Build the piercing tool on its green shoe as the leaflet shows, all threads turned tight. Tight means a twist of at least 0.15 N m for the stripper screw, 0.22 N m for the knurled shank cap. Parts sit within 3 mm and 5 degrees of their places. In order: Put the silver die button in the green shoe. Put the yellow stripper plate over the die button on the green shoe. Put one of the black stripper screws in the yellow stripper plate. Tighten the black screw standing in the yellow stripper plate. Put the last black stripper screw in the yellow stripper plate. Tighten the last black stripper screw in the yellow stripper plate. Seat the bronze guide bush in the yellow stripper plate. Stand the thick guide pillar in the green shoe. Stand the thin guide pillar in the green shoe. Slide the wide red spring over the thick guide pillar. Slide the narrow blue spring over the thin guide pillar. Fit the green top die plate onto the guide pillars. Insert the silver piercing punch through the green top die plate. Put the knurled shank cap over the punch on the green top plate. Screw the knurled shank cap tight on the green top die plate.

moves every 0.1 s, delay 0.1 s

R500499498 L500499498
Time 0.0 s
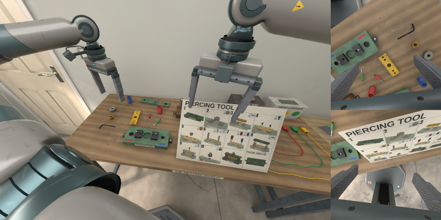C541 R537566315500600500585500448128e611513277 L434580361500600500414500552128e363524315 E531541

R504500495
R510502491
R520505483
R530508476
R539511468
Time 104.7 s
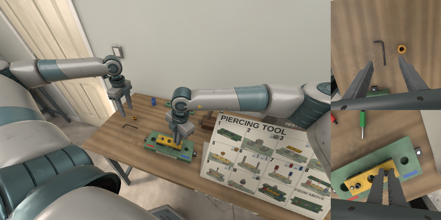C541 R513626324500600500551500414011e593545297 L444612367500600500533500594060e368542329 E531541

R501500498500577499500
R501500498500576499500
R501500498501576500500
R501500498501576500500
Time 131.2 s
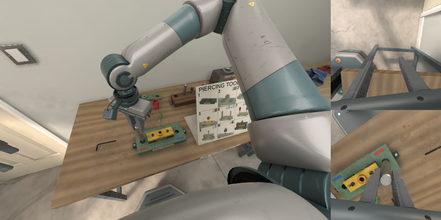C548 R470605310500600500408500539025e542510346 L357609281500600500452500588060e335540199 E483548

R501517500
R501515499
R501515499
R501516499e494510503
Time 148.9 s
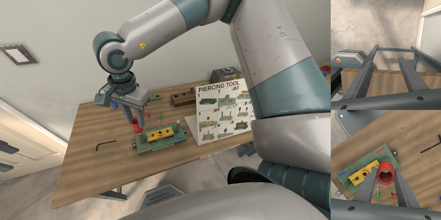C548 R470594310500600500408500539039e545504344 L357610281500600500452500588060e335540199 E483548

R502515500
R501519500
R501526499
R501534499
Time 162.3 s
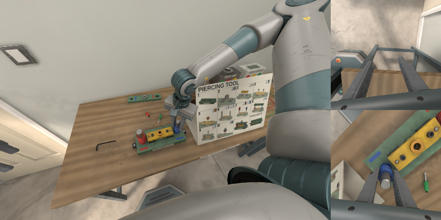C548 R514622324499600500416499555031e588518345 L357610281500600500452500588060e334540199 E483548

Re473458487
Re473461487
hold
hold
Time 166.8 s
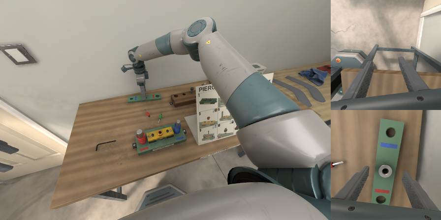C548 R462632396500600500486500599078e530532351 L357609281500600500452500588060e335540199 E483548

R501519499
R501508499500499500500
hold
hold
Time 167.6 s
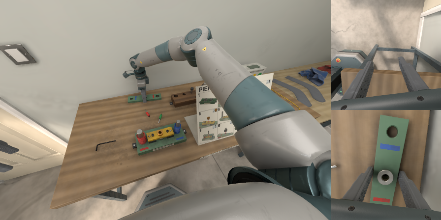C548 R462638395500600500485500599053e528538352 L357609281500600500452500588060e335540199 E483548

R502499500500500500490
R502497500500500500490
R502488499500499500490
R503476496500496500500
R506465488500486500500
R508457479501475501500
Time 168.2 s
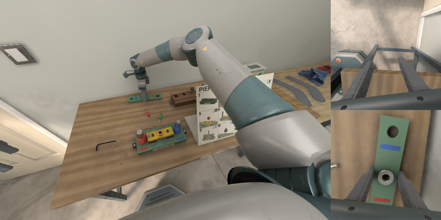C549 R463638395500600499484501599054e529537351 L357609281500600500452500588060e335540198 E483548

R511455470501466501500
R513462467500462501500
R514468467500461500500e521478499
R514474467499461500500e521483499
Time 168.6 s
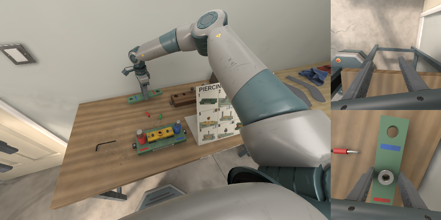C548 R465626387500600501453499588054e537527351 L357609281500600500452500588060e335540198 E483548

R514475467500461500500e520483498
R514475466500461500500e521485498
R514474466500461500500e521485497
R514475465500461500500e520487497
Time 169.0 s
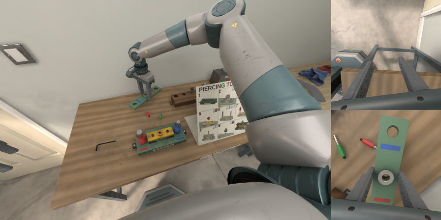C549 R469619377500600500419500558054e545521350 L357609281500600500452500588060e335540198 E483548

R513475466500461501500e519488497
R514476466500461501500e519489497
R514475466499461500500e518490497
R514475466500461500500e517491497
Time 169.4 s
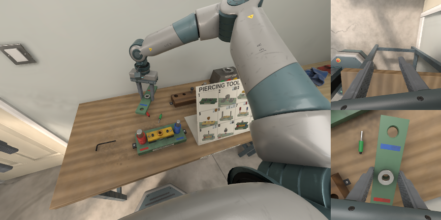C548 R473613366500600501401500517054e553516349 L357609281500600500452500588060e335540198 E483548

R514475466500461500500e516492497
R514476466500461500500e516492496
R514477466499462500500e515493496
R514480466499461500500e514493496
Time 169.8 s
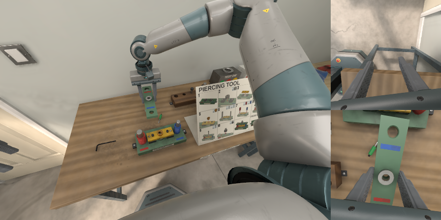C548 R477607355500600501404500472054e559513348 L357609281500600500452500588060e335540198 E483548

R514482466500461500500e513496497
R515484466500461500500e513497498
R515485465500461500500e511498498
R514487465500461500500e510499499
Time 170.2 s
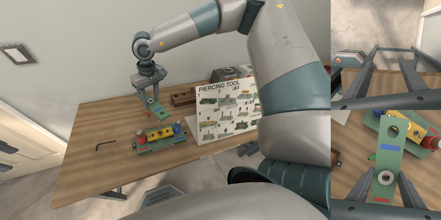C548 R482602345500600500426500433054e564511347 L357609281500600500452500588060e335540198 E483548

R514490465500461500500e509500499
R514493465500461500500e507502500
R515495465499462500500e506503500
R515497465499462500500e505503500
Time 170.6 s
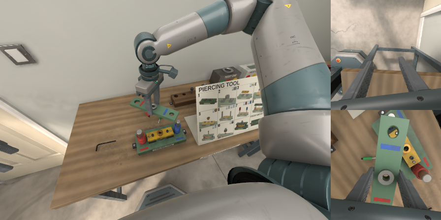C548 R486600334500600501463500407054e567512346 L357609281500600500452500588060e335540198 E483548

R515500465500462500500e503505501
R514502466500462500500e501506502
R512502470500468500500e499506502
R510501476500475500500e498506502
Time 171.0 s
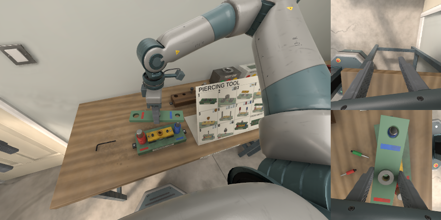C548 R490601323499600500506501400054e569513347 L357609281500600500452500588060e334540198 E483548

R507499485500485500500e499503501
Re499501500
Re499499499
hold
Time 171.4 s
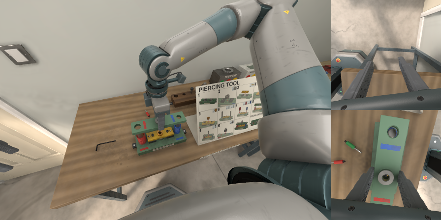C548 R492603317500600500529500404054e569515348 L357609281500600500452500588060e335540199 E483548

hold
R501502498500500500500e498503501
R501509498e496507503
R502512498e495509503
R502511498e496508503
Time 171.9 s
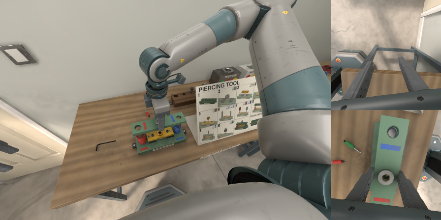C548 R492605317500600500529500404054e568516348 L357609281500600500452500588060e335540199 E483548

R501513499e496510504
R501517499e495514505
R501518499e495514505
R501515499e495512504
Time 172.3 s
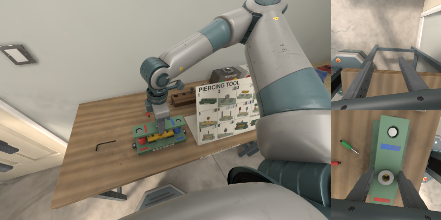C548 R492611316500600500529500404054e566520350 L357609281500600500452500588060e335540199 E483548

R501507499e497506502
Re498502500
R502497499500500500500
hold
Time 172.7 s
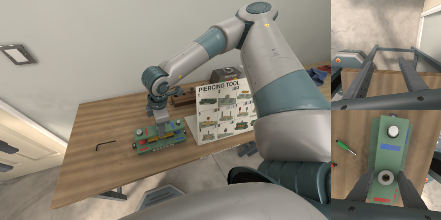C548 R492616316500600500529500404054e565523351 L357610281500600500452500588060e335540198 E483548

hold
hold
R501500499500500500516
hold
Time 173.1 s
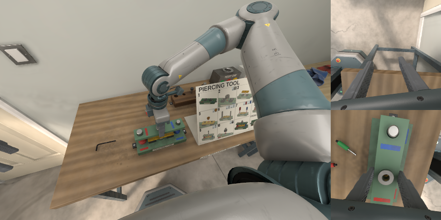C548 R492616316500600500529500404054e566523351 L357609281500600500452500588060e335540199 E483548

hold
hold
R502495499
R502485499e503489496
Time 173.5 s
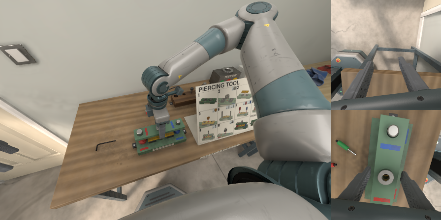C548 R492616317500600500529500404070e565523351 L357609281500600500452500588060e335540199 E483548

R501471501e507480493
R501457505e511472489
R502456518
R503468537
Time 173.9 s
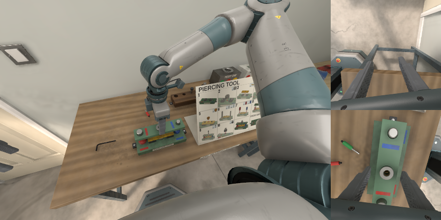C548 R492607318500600500529500404070e567518349 L357609281500600500452500588060e335540199 E483548

R505484554
R506496565
R509500568e520515501
R513502567e519514501
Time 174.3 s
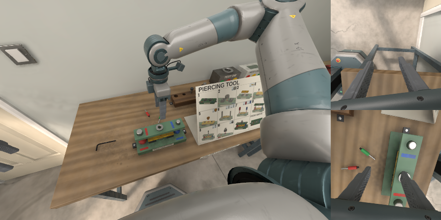C548 R493601335500600499529499404070e575517348 L357609281500600500452500588060e334540199 E483548

R517501566e518513500
R522501565e518514500
R527502564e519513499
R532501562e520512498
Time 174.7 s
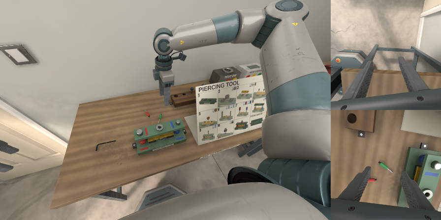C548 R498602356500600499529499404070e582522348 L357609281500600500452500588060e334540199 E483548

R537501559e521512497
R541501555e522511496
R546502551e523512495
R550503548e524511494
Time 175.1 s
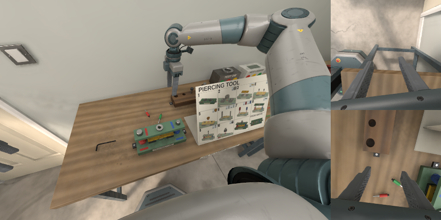C548 R510602375500600499529499404070e589526346 L357610281500600500452500588060e334540199 E483548

R554504544e525512493
R557505541e526512492
R558505537e526512491
R557505533e524510491
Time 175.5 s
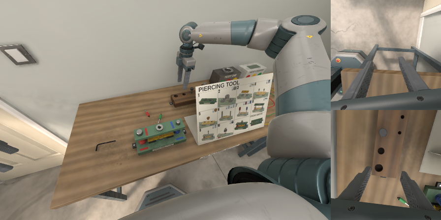C548 R527604390500600499529499404070e597529344 L357609281500600500452500588060e334540198 E483548

R551505527
R541504520
R528503513
R515501507
